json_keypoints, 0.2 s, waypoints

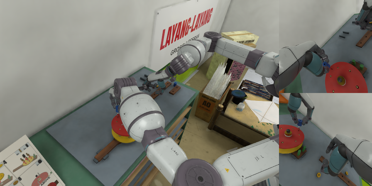R 713 -18 1009, 0 0 -100, 100 -5 0, 14, tips 24 34 133, 26 83 135, 8 54 93. L 844 186 1002, -1 0 -100, -82 57 1, 13, tips 21 -40 153, 34 -73 154, 9 -75 154. Base. Camera 499 808 1677, 27 -73 -63, -92 -39 7
{"right": {"points": [712.9, -18.3, 1128.6, 696.1, -17.6, 1008.6, 730.2, -19.2, 1008.6], "thumb": [24.0, 33.9, 132.8], "index": [25.6, 82.9, 135.3], "middle": [8.5, 54.0, 93.1]}, "left": {"points": [844.5, 186.1, 1122.3, 829.7, 195.9, 1002.5, 857.3, 176.8, 1002.2], "thumb": [21.2, -40.0, 152.9], "index": [33.7, -72.9, 154.1], "middle": [9.0, -74.9, 154.3]}, "base": [0.0, 0.0, 0.000]}

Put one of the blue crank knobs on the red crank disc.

{"right": {"points": [712.8, -18.3, 1128.7, 696.0, -17.6, 1008.7, 730.1, -19.2, 1008.8], "thumb": [24.1, 33.8, 132.8], "index": [25.4, 82.8, 135.2], "middle": [8.5, 54.0, 93.2]}, "left": {"points": [844.5, 186.1, 1117.3, 835.2, 192.1, 997.4, 851.8, 180.6, 997.3], "thumb": [21.3, -47.9, 150.9], "index": [33.1, -69.5, 153.1], "middle": [8.8, -69.9, 152.3]}, "base": [0.2, 0.0, 0.000]}
